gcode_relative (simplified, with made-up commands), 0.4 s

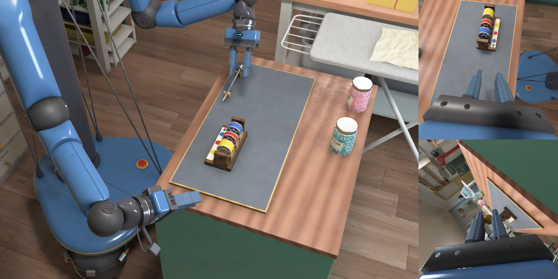R 579 -229 117, 43 83 -36, -53 -9 -85, 20. L 454 223 135, 22 -53 -82, -97 -20 -14, 31. Base. Camera 974 -796 1069, -36 58 -73, 85 52 0

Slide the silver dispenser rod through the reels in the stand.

T1 G91 G1 X0.0 Y0.0 Z0.0 A0.0 B0.0 C0.0 S0.4
T2 G91 G1 X-45.3 Y88.2 Z-12.1 A6.5 B-3.2 C0.9 S31.0
